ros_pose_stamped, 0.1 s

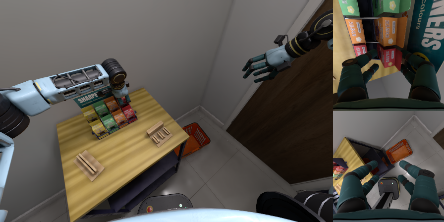R 531 -418 290, 39 25 -88, -14 -93 -33, 44, tips 19 -30 131, 19 30 132, -19 30 131, -19 -30 131. L 610 184 138, 35 20 -91, 79 45 40, 45, tips 19 31 131, 19 -31 131, -19 -31 132, -19 31 131. Base. Camera 131 -9 574, 64 -7 -77, -10 -99 0
right_pose: {position: {x: 0.5312, y: -0.4183, z: 0.2898}, orientation: {x: -0.965, y: 0.103, z: -0.188, w: 0.150}}
right_gripper: {position: 0.0444}
right_thumb: {thumb_x: 0.0187, thumb_y: -0.0302, thumb_z: 0.1311}
right_index: {index_x: 0.0186, index_y: 0.0304, index_z: 0.1315}
right_middle: {middle_x: -0.0186, middle_y: 0.0298, middle_z: 0.1312}
right_ring: {ring_x: -0.0186, ring_y: -0.0299, ring_z: 0.1311}
left_pose: {position: {x: 0.6096, y: 0.1842, z: 0.1381}, orientation: {x: 0.491, y: 0.846, z: 0.177, w: 0.106}}
left_gripper: {position: 0.0454}
left_thumb: {thumb_x: 0.0185, thumb_y: 0.0308, thumb_z: 0.1308}
left_index: {index_x: 0.0186, index_y: -0.0308, index_z: 0.1312}
left_middle: {middle_x: -0.0186, middle_y: -0.0307, middle_z: 0.1315}
left_ring: {ring_x: -0.0186, ring_y: 0.0309, ring_z: 0.1311}
base: {forward: 0.0000, left: 0.0000, turn_left: 0.000}

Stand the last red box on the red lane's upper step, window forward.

right_pose: {position: {x: 0.5311, y: -0.4181, z: 0.2899}, orientation: {x: -0.965, y: 0.103, z: -0.188, w: 0.150}}
right_gripper: {position: 0.0450}
right_thumb: {thumb_x: 0.0187, thumb_y: -0.0310, thumb_z: 0.1311}
right_index: {index_x: 0.0186, index_y: 0.0311, index_z: 0.1316}
right_middle: {middle_x: -0.0186, middle_y: 0.0300, middle_z: 0.1312}
right_ring: {ring_x: -0.0186, ring_y: -0.0306, ring_z: 0.1311}
left_pose: {position: {x: 0.6090, y: 0.1843, z: 0.1415}, orientation: {x: 0.491, y: 0.846, z: 0.177, w: 0.106}}
left_gripper: {position: 0.0462}
left_thumb: {thumb_x: 0.0185, thumb_y: 0.0312, thumb_z: 0.1309}
left_index: {index_x: 0.0186, index_y: -0.0314, index_z: 0.1312}
left_middle: {middle_x: -0.0186, middle_y: -0.0310, middle_z: 0.1316}
left_ring: {ring_x: -0.0186, ring_y: 0.0316, ring_z: 0.1311}
